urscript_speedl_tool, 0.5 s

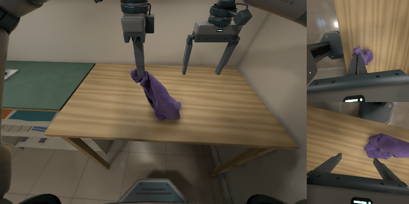R 195 260 404, 0 100 0, -100 0 0, 128. L -43 222 341, 0 100 0, 0 0 100, 4. Base. Head 0 48. Camera 473, 0 75 67, 100 0 0

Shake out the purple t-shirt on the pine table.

speedl(in_tool([0.000, 0.001, 0.000, 0.00, 0.00, 0.00]), a=5) # right
rq_move(0) # right
speedl(in_tool([0.032, 0.019, -0.060, 0.00, 0.00, 0.00]), a=5) # left
rq_move(244) # left
set_base([0.000, 0.000, 0.000])
set_head([0.00, 0.00])
